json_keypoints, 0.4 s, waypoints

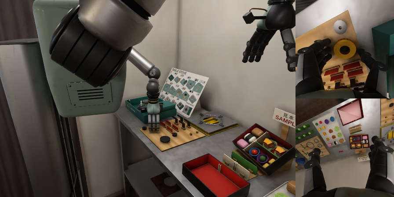R 550 -103 1334, 0 0 -100, 0 100 0, 126, tips 0 -75 145, 23 74 147, 0 74 147, -23 74 147. L 325 430 882, 0 0 -100, 20 98 0, 70, tips 0 45 145, 23 -42 147, 0 -43 147, -23 -43 147. Base. Camera 99 -581 1432, 18 92 -34, 98 -20 -3
{"right": {"points": [550.2, -102.6, 1454.0, 550.0, -175.9, 1334.1, 549.9, -29.8, 1333.8], "thumb": [0.0, -75.3, 145.1], "index": [23.0, 73.6, 146.7], "middle": [0.0, 73.6, 146.7], "ring": [-23.0, 73.6, 146.7]}, "left": {"points": [325.0, 430.2, 1002.0, 333.9, 473.9, 881.8, 316.1, 385.9, 882.1], "thumb": [0.0, 44.8, 145.0], "index": [23.0, -42.4, 146.6], "middle": [0.0, -42.8, 146.6], "ring": [-23.0, -42.5, 146.7]}, "base": [0.0, 0.0, 0.000]}

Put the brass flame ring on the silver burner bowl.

{"right": {"points": [550.3, -102.4, 1453.8, 550.0, -175.9, 1334.1, 550.0, -29.8, 1333.6]}, "left": {"points": [325.4, 430.4, 996.0, 334.1, 473.7, 875.9, 316.5, 386.4, 876.2], "thumb": [0.0, 44.3, 144.9], "index": [23.0, -43.6, 146.6], "middle": [0.0, -42.4, 146.6], "ring": [-23.0, -42.9, 146.7]}}
